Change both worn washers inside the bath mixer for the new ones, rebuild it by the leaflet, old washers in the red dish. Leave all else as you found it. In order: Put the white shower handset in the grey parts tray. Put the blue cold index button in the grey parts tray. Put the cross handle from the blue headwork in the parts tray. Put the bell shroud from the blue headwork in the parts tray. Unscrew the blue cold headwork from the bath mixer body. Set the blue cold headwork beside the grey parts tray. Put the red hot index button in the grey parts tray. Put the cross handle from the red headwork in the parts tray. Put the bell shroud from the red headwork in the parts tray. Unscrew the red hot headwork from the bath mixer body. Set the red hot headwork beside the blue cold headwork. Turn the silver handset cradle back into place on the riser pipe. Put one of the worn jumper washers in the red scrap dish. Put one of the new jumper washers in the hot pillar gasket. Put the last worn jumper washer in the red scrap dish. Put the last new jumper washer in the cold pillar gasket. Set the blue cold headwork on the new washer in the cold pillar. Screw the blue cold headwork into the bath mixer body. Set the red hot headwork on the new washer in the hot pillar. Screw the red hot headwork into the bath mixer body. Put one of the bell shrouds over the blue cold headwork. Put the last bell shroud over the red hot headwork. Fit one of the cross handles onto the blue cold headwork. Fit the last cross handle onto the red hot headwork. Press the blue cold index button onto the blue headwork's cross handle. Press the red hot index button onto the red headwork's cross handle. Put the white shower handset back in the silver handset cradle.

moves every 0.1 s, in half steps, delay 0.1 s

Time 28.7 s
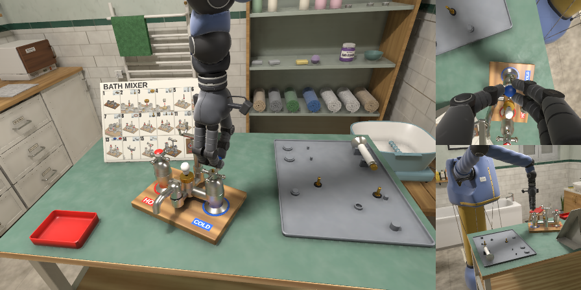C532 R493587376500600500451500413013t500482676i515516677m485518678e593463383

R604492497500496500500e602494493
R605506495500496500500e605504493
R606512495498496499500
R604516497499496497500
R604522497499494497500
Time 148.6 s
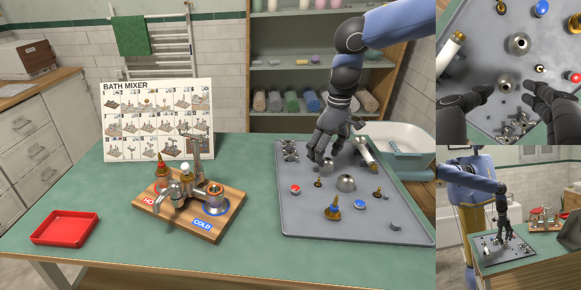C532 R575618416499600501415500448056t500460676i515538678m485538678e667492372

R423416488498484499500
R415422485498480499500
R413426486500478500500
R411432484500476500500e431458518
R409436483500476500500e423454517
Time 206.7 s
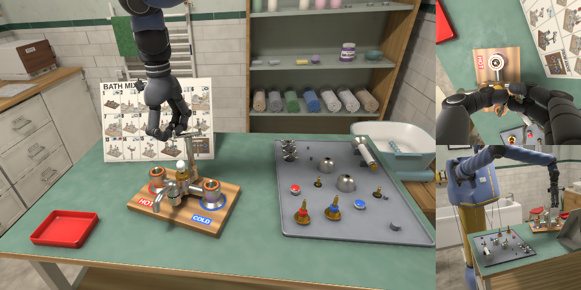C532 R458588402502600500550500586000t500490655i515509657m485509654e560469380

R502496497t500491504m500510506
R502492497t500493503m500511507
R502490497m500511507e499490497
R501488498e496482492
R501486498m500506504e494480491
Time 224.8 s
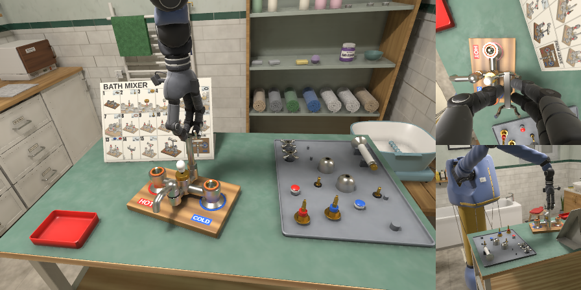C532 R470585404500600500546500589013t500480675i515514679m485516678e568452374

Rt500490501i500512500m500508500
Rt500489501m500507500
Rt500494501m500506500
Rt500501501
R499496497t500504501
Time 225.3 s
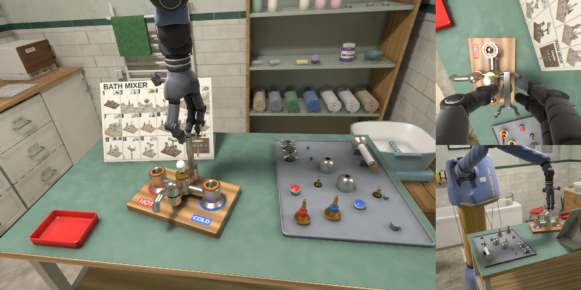C532 R470585404500600500546500589034t500469676i515525678m485525678e568452374

R499486497
R499476497501500498500
R498470496
R498470496
R498480496
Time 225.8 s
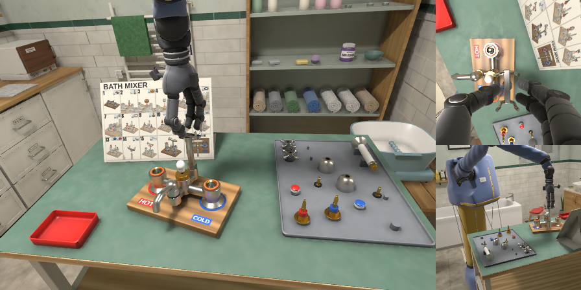C532 R470581404501600501546499589031t500473677i515526679m485526678e568450373

hold
hold
hold
hold
Rt500491503i500509502m500509503
Rt500473506i500526505m500528506
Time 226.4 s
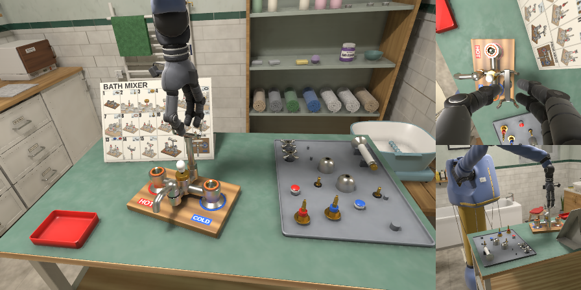C532 R470579404501600501546499589031t500473677i515526679m485526678e568448372

Rt500448503i500548503m500551503
Rt500450498i500549498m500552497
Rt500463494i500534495m500533495
Rt500483495i500521495m500518495
Rt500491497
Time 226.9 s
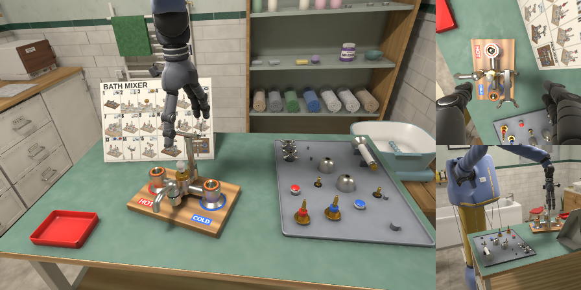C532 R470579404501600501546499589149t500412678i515582680m485584680e568448372

hold
R498496496t500503500i500496500m500496500
R491486496t500513500i500488500m500488500
R482474495m500488500
R471462490500498500500t500510499i500490499m500490499
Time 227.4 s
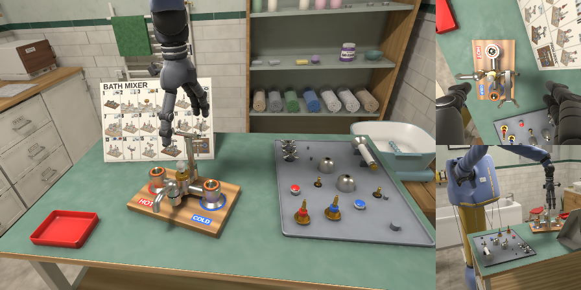C532 R468578403501600500546499589142t500417678i515581679m485581679e567448372

R462454488t500507499i500490499m500489499
R453456487500498500500t500507500i500489500m500489500
R449464486500498500500t500506500i500488500m500488500
R449482486500498500500t500507500i500488500m500487500
R452500489500496500500t500508500i500488500m500488500
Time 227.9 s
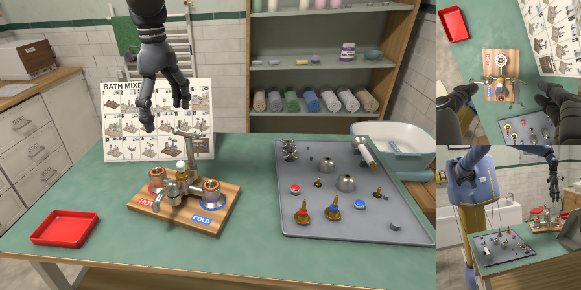C532 R457568401501600500544500590113t500428677i515564678m485563678e559444367

R459524489t500508500i500488500m500488500
R464540489502498501500t500509500i500488500m500488498
R471554492502498501500t500509500i500488495m500488493
R478562492500496500500t500509500i500488490m500488488
R485566494500496500500t500510500i500487483m500487485
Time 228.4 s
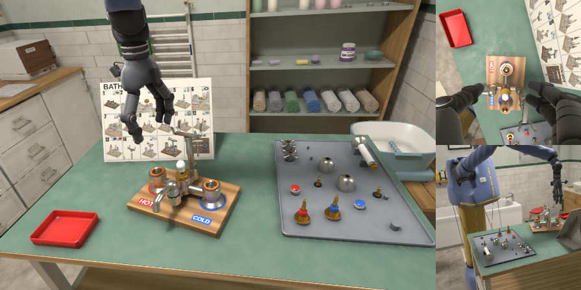C532 R447578399501600500542500591080t500441677i515545675m485543673e548450367

R489568495t500510499i500489487m500489489
R492568494502498501500t500511492i500490492m500490494
R495566497t500512487i500490498m500491498
R497560498t500512484i500487500m500487500
R497552498t500511489i500488500m500488500
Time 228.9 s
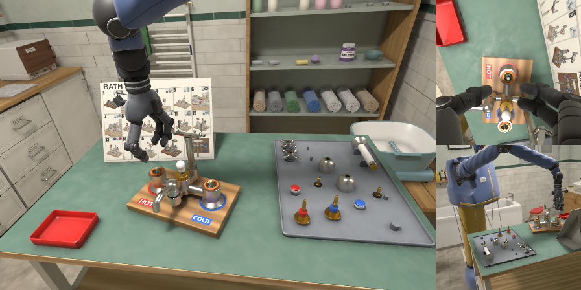C532 R445595398501600500540500592048t500457670i515529660m485528660e543462370

R498542496t500509495i500495500m500495500
R499530497t500507499i500495500m500496500
R499520497t500505500i500497500m500498500
R499514497t500505500
R499508497t500507500
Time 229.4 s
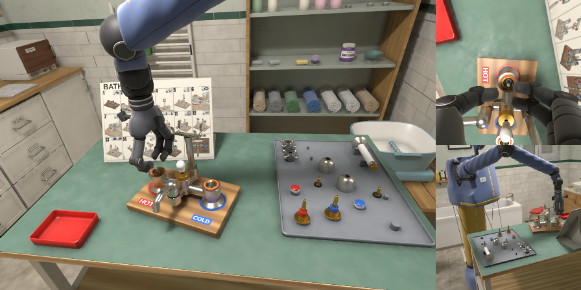C532 R444607398501600500540500592022t500472659i515517660m485517660e541469372

R499504497t500507500
R499502497t500506500
Rt500501500
Rt500502498i500498499m500498499
Rt500503500i500500499m500500499
Rt500503499i500499499m500498499
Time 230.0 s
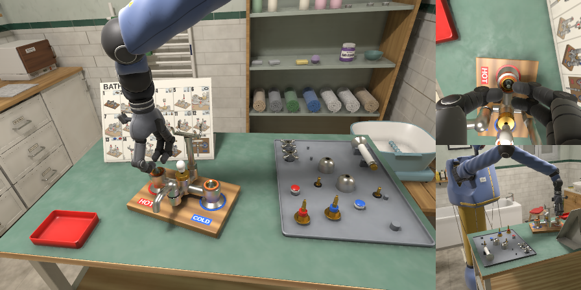C532 R444608398500600500540500592014t500480659i515516660m485516660e541470373

Rt500502500i500501500m500501500
Ri500501501m500501501
R501498498
hold
hold
hold
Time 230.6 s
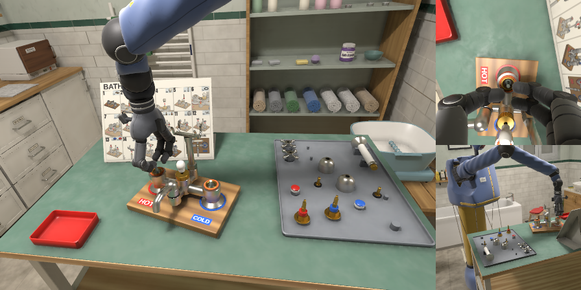C532 R445608398500600500540500592011t500482658i515516660m485516660e541470373

R499498497
R501502498
R501506498
R501508498
R499510497
R499510497
R499508497
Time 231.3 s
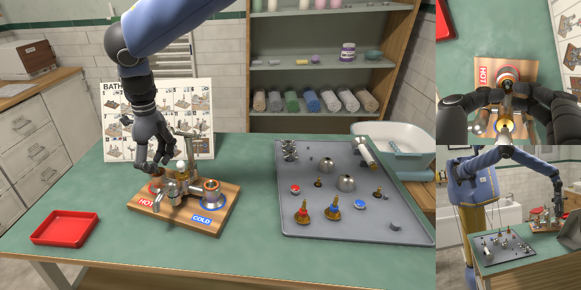C532 R445611399500600500540500592011t500482658i515516660m485516660e541472373

R499508497
R499508497
R499506497
R499504497
R499504497
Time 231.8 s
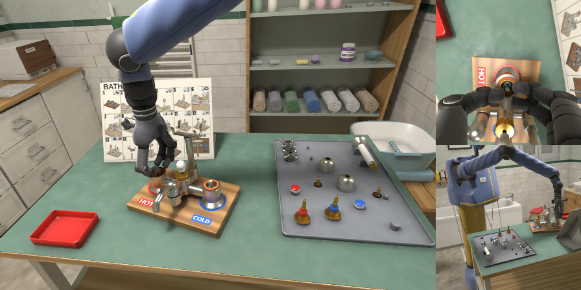C532 R445613399500600500540500592011t500482658i515516660m485516660e540473374

R499502497
R499502497
R499502497
R499502497
R499498497
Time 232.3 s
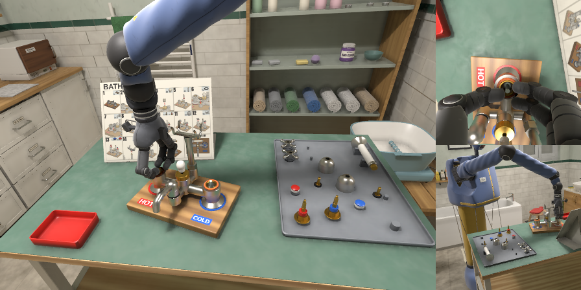C532 R445615399500600500540500592011t500483658i515516660m485516660e540474374

Rt500500501
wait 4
Rt500504500i500496500m500496500
R498498496t500505500i500495500m500495500
R498496496i500495500m500495500
R498490496t500504500i500495500m500495500
R499482497t500503500i500495500m500495500
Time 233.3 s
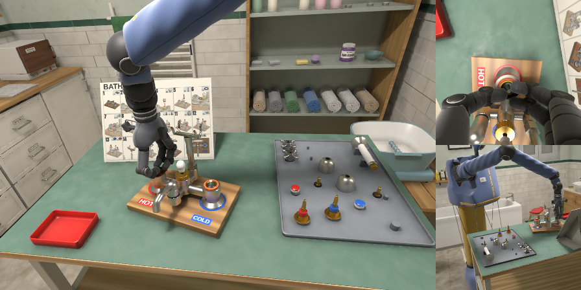C532 R445615398500600500540500592003t500487658i515512660m485512660e540474374

R499478497t500500499i500499499m500499499
R499478497t500501498i500498498m500500499
R498472496
R495466494500502500500t500503498i500496498m500498499
R485468490500510500500t500503499
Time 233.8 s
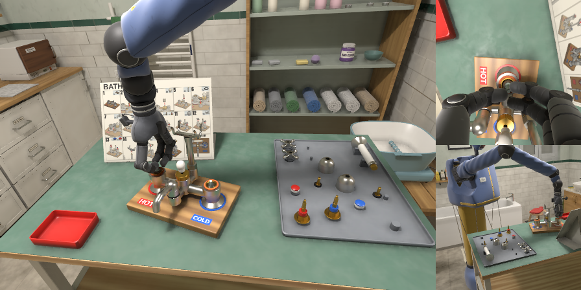C532 R445610398500600500540500592000t500488658i515511660m485509659e541471373

R477474487500520500500
R471480482500540500500
R466484479500560500500
R464486478500572500500
R465490476500576500500
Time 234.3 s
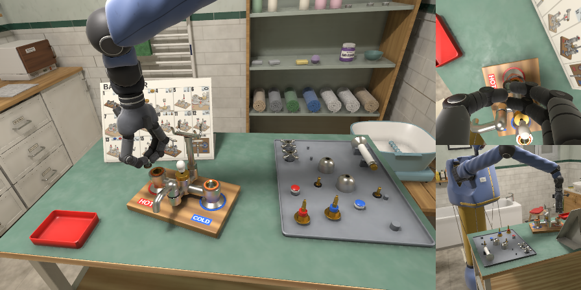C532 R440604395500600500560500580000t500488658i515511660m485507659e539472372

R467492477500578500500
R467494477500578500500
R469494478502576501500
R470496480502576501500
R470496480500576500500e472526491
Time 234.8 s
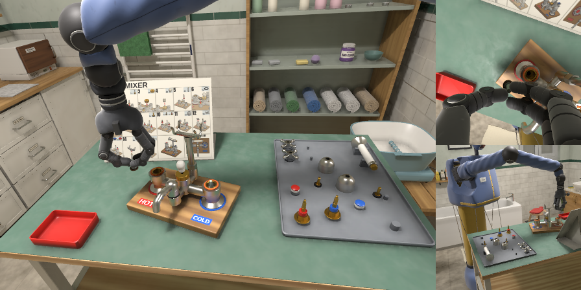C532 R430601390500600500598500520000t500488658i515511660m485507659e534480372

R469498481500576500500e466508482
R469498481500578500500e465506481
R472498481500578500500e466508482
R472498481502576501500e470512484
R473500483502576501500e469508481
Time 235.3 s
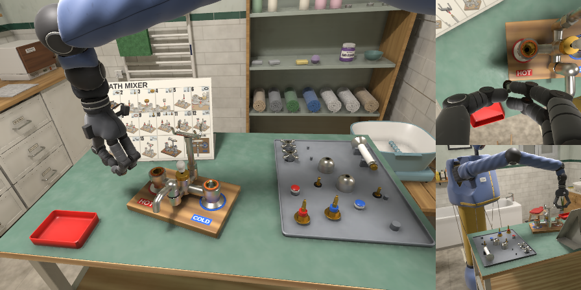C532 R422601385500600500582500443000t500488658i515511660m485507659e526483369

R472500481499576502500e468514483
R472500481499576502500e468514483
R471500482502578501500e466516482
R472502481502578501500e468520483
R472502481499576502500e468512480
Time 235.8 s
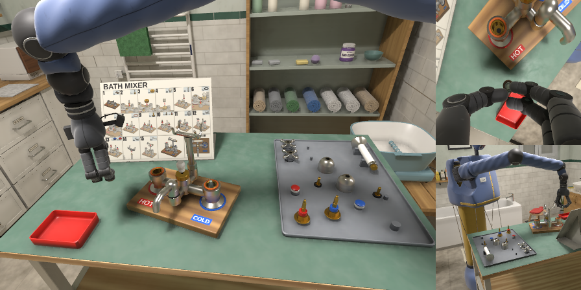C532 R414602381500600500523500403000t500488658i515511660m485507659e519485364

R470502480499576502500e468518480
R468502480502576501500e463520477
R469506481502576501500e463522477
R469506478500578500500e464524475
R469510478499578502500e461522473
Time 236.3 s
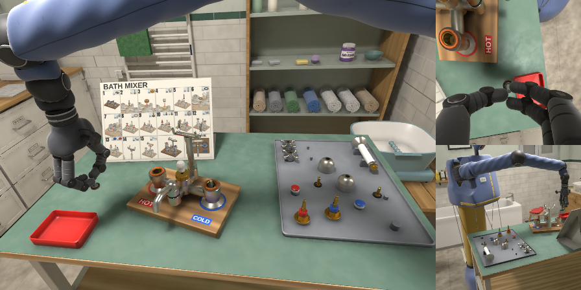C532 R405603376500600500452500412000t500488658i515511660m485507659e511488359

R465512476501572503500e461526473
R466510479502566501500e462528471
R470512480502548501500e461520468
R472516481502530501500e463522469
R464530475e454538461
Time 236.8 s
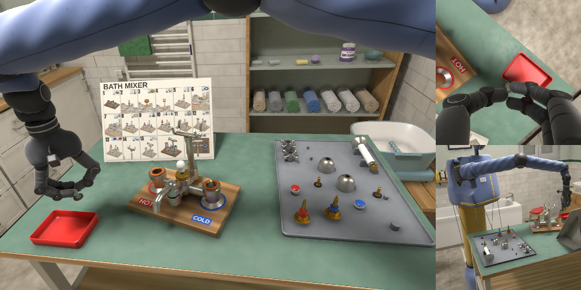C532 R396607371500600500410500457000t500488658i515511660m485507659e502493352

R456544472499504502500e445548450
R464546478e458548462
R482538487e474544477
R496526495e486534488
R502516497e493528493
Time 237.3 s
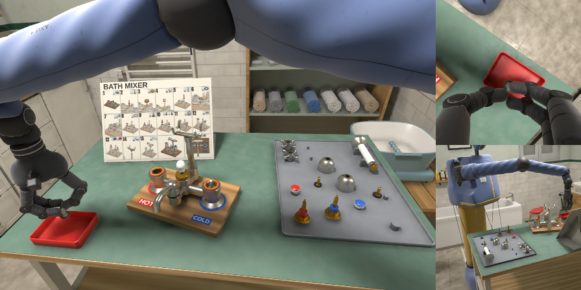C532 R387618365500600500407500463000t500488658i515511660m485507659e492503343

R503504499e498516499
Re495512497
hold
hold
hold
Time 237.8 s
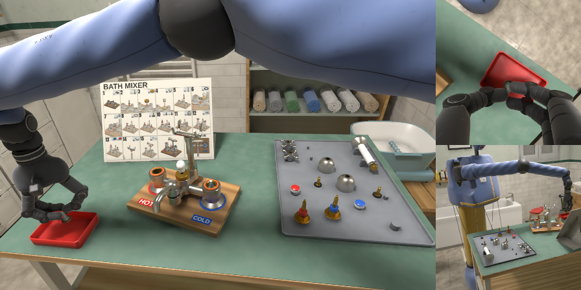C532 R387620365500600500407500463000t500488658i515511660m485507659e492505344

hold
hold
R506496499
hold
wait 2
R501518496
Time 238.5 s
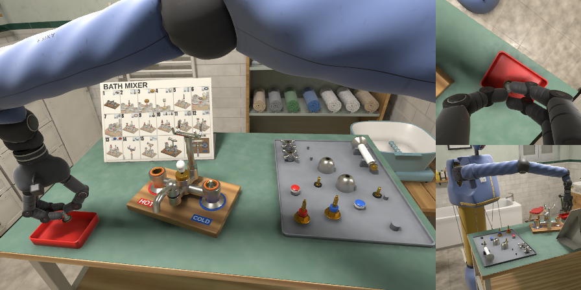C532 R387620366500600500407500463000t500488658i515511660m485507659e492505344

R500538493e486558488
R500544493e488572492
R502536497e492562494
R504526498e495548494
R506512499e495530494
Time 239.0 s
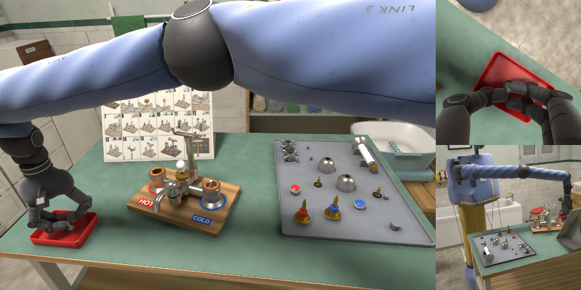C532 R387630365500600500407500463000t500488658i515511660m485507659e491516344

Re493514493
hold
R501498498501500498500
hold
hold
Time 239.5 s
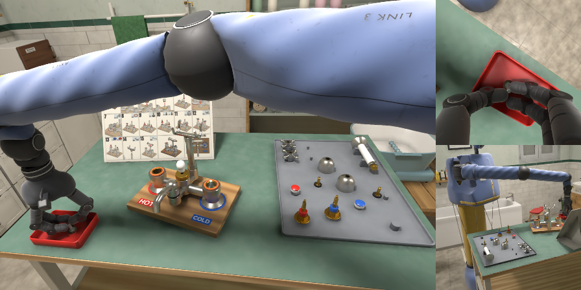C532 R387631365500600500407500463000t500488658i515511660m485507659e491520343

Rt500502499i500497498
Rt500501500i500499500e497518493
Rt500499500i500501500m500501500e498530492
R504498498t500497500i500502500m500503500
Rt500496500i500504500m500504500
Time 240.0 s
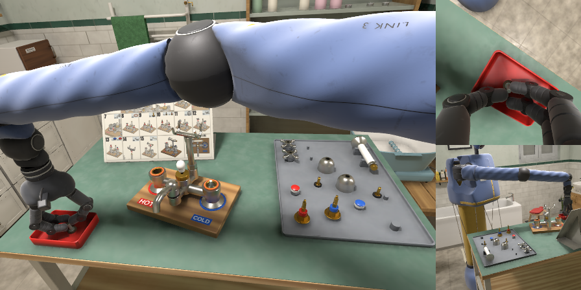C532 R387630365500600500407500463000t500487659i515512661m485507659e491522343

Rt500495500i500505500m500505500
Rt500491500i500509500m500511501
Rt500493500m500510501
Rm500508501
hold
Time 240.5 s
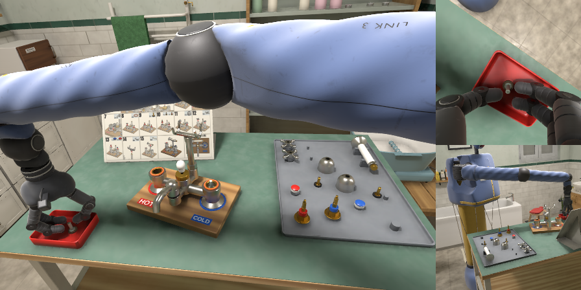C532 R387631365500600500407500463020t500478659i515521661m485519660e491523343

hold
hold
R502492497
R502472497e498480496
R504446498e502450504
R513424502e509422518
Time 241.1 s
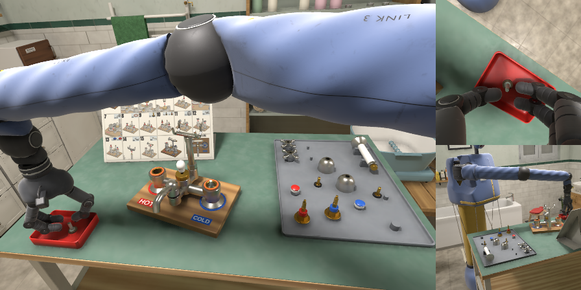C532 R387628364500600500407500463022t500477659i515522661m485521660e491521343

R527416504499500502500e529408532
R552414509499498502500e550392547
R579430513e573398560
R596446515498496499500e586410562
R603456520e591434563
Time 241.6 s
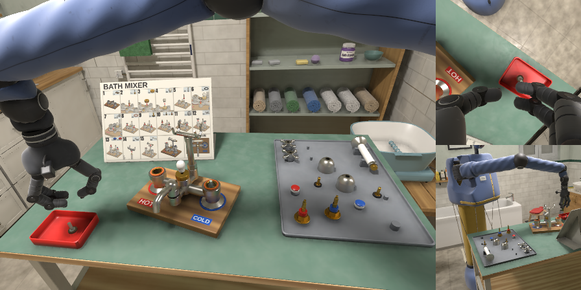C532 R400608367499600501408500462022t500477659i515522661m485521660e504494355

R608468519497496501500e598456565
R608476519496496499500
R608480519497494498500
R608486519
R608490519498494499500e596484544
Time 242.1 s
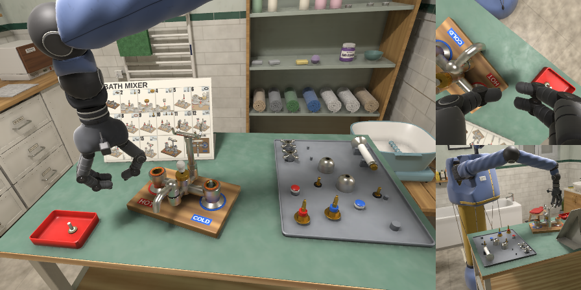C532 R429600373499600501409500458022t500477659i515522661m485521660e531480372

R608494519498494499500e595484539
R610496517498494499500
R608498519499494497500
R608500519499494497500
R607502518e596494523
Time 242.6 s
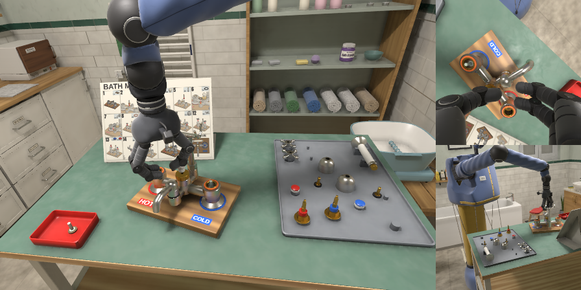C532 R459599378499600501412500453022t500477659i515522661m485521660e560475383

R607504518498496499500e597494518
R607504518498494499500e595498514
R608508519499494497500e599502512
R607508518501494498500e598506509
R607510518498494499500e599506505
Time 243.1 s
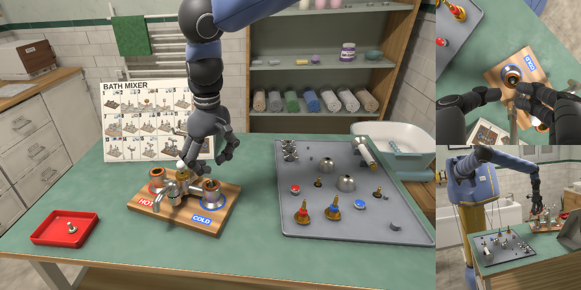C532 R489601384499600501414500449022t500477659i515522661m485521660e588474387

R607512518498494499500
R604512518
R606514520501496498500e597510494
R607516518501494498500e598524492
R605518517e602532490
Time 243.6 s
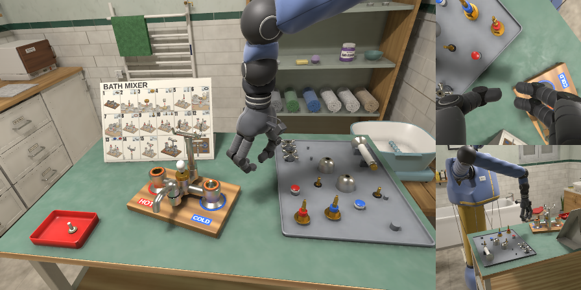C532 R519605390499600500417500444022t500477659i515522661m485521660e616475387

R605522517499496497500
R604524518499496497500
R602526517500496500500
R601530516500496500500e591524473
R595536514e579522474
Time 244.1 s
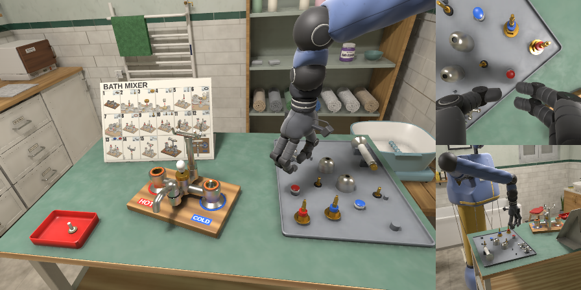C532 R547613395499600500419499441022t500477659i515522661m485521660e644483382

R583536514e568524476
R559534509e547528484
R535528505e525524493
R514520500
R504512498
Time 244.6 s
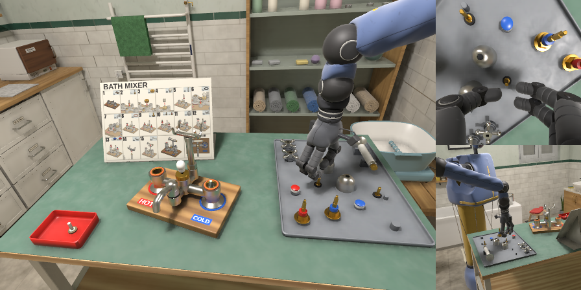C532 R564622398500600500420499440022t500477659i515522661m485521660e660488377

hold
hold
hold
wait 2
R497496498
R495496497
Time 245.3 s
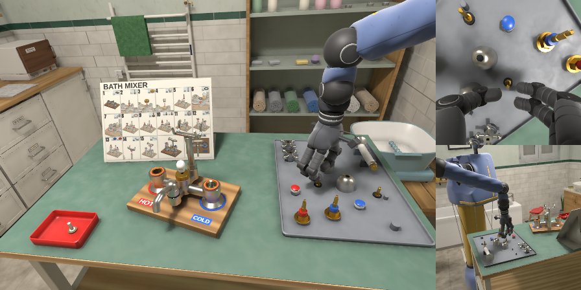C532 R565623398500600500420500441022t500477659i515522661m485521660e660489377

hold
hold
hold
R497514501
R498528503
R498530503e501534503
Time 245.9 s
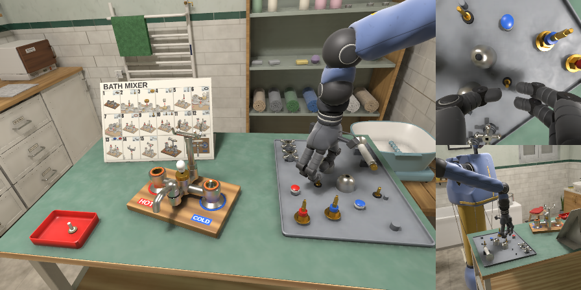C532 R564625399500600500420500441022t500477659i515522661m485521660e659490377

R497522501e507538500
R499512497e507534500
R499504497e507522500
R499504497e502518501
Re503512499
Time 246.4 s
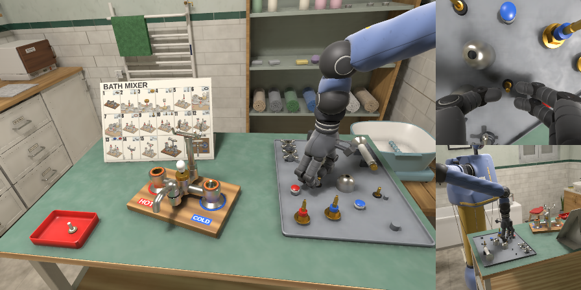C532 R564631399500600500420500441022t500477659i515522661m485521660e659497378

R498498496
hold
hold
hold
Rt500506500i500494499m500495500
hold
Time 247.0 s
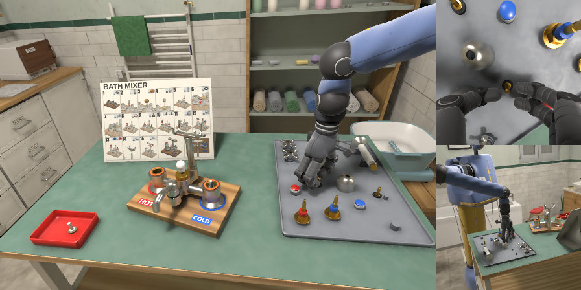C532 R564631399500600500420500441022t500477659i515522661m485521660e660498378

R501496498t500505500m500495500
Rt500503500i500495500m500495500
Rt500503500i500496500m500495500
Rt500503500i500495500m500495500
Rt500504500i500495500m500495500
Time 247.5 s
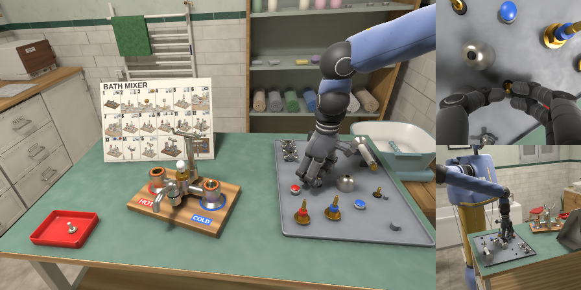C532 R564631399500600500420500441008t500484659i515514660m485514660e660498378

Rt500504500i500495500m500495500
Rt500504500i500495500m500496500
Rt500500499i500499499m500500499
Rt500501498i500498498m500500499
hold
